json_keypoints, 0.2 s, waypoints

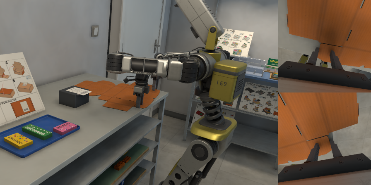R 462 -259 15, -2 7 -100, 21 -98 -7, 37. L 360 72 14, 2 -7 -100, 29 -95 8, 37. Base. Camera -392 1252 540, 52 -80 -31, -82 -57 10
{"right": {"points": [464.5, -267.7, 134.4, 456.5, -231.4, 16.8, 468.3, -286.7, 12.6]}, "left": {"points": [357.3, 80.8, 133.9, 368.1, 44.9, 16.4, 351.6, 99.2, 12.1]}, "base": [0.0, 0.0, 0.000]}

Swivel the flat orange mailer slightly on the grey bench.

{"right": {"points": [427.7, -257.8, 134.7, 421.4, -219.7, 17.8, 429.7, -274.2, 12.7]}, "left": {"points": [358.8, 95.9, 134.7, 365.9, 58.2, 17.7, 355.4, 112.6, 12.7]}}
